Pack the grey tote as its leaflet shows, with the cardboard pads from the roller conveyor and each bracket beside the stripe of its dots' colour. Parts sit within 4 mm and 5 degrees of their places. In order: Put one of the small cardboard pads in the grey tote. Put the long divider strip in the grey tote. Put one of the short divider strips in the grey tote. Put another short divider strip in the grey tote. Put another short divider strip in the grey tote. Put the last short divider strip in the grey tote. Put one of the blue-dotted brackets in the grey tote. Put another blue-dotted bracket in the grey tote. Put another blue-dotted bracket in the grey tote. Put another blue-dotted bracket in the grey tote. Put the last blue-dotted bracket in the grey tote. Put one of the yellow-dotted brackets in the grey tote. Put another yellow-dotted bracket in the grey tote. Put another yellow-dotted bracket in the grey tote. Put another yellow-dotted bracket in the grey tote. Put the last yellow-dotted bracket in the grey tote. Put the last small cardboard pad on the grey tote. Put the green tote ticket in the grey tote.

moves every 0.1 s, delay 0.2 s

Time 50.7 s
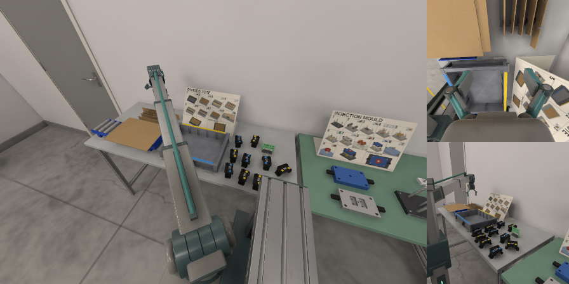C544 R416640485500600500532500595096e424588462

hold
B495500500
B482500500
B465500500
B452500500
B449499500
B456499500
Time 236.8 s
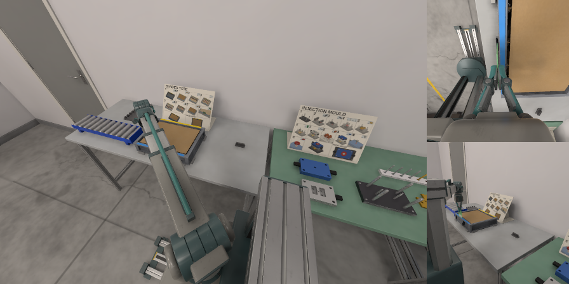C545 R414661412500600500532500595000e427607391

R500526500
R500531500
R500530500
R500526500
R500519501
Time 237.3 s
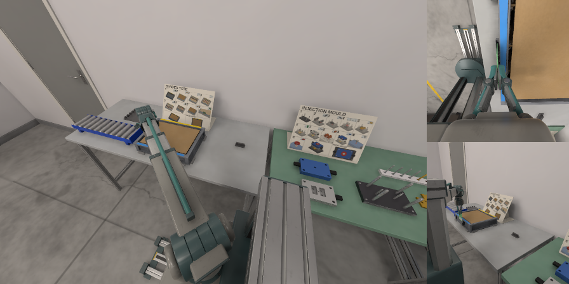C545 R414671412500600500531500595000e427616391

R500513500
R500507500500500500514
R500503500
hold
hold
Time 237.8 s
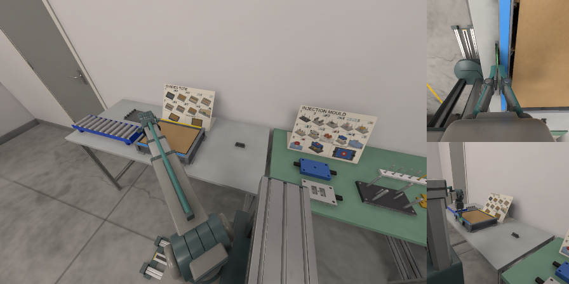C545 R414677412500600500531500595002e427621391

hold
hold
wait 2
R500493500
R500484499500500500540
R499467495500500500540
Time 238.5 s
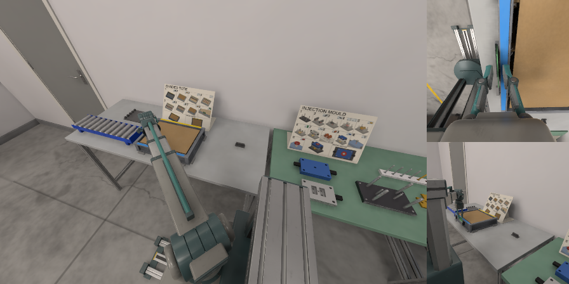C545 R414677412500600500531500595020e427621391

R497453491500500500540
R495444485500500500540
R494444483500500500540
R495454484500500500540
R497468489500500500532
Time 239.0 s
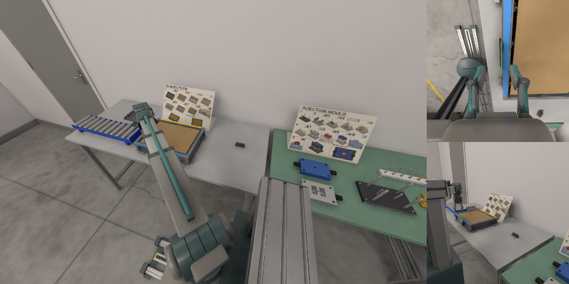C545 R413658408500600500531500595064e426605387

R498483493
hold
hold
hold
hold
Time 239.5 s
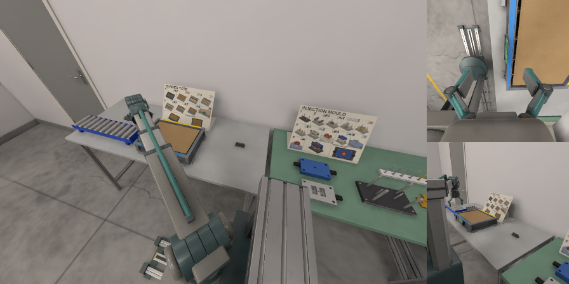C545 R412650405500600500531500595096e425598384

hold
hold
hold
hold
hold
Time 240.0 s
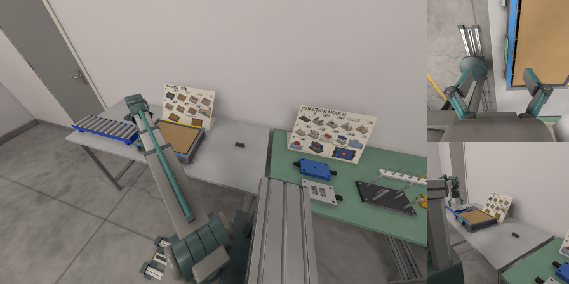C545 R412650405500600500531500595096e425598384

hold
hold
hold
hold
hold
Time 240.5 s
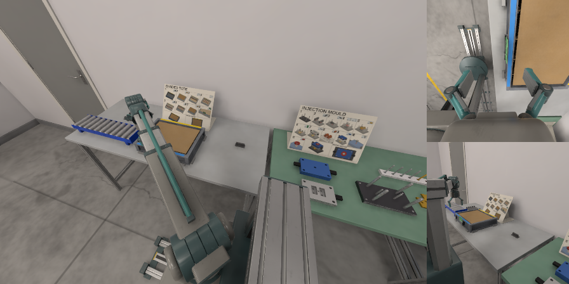C545 R412650405500600500531500595096e425598384

done
